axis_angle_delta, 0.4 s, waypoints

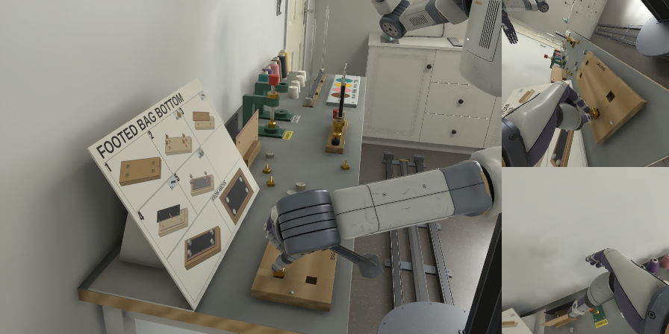R 545 -362 458, 49 65 -57, 75 -65 -11, 96, tips 15 -12 123, 21 106 124, 4 106 125, -13 107 122, -28 104 102. L 558 424 47, 37 -23 -90, 29 95 -12, 0, tips 15 -40 125, 16 -56 126, 6 -43 71, -10 -40 63, -21 -39 57. Base. Camera 576 1036 515, 5 -90 -43, -100 -6 2

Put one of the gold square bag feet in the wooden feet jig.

right position: -0.1 0.0 0.1; rotation: 0.24 -0.52 0.82 0.1
left position: 0.0 0.0 -0.4; rotation: 0.58 0.73 -0.35 0.9; thumb: 0.0 -0.3 -0.1; index: 0.0 0.3 -0.1; middle: 0.0 0.0 0.1; ring: 0.0 0.0 0.1; little: 0.0 0.0 0.0
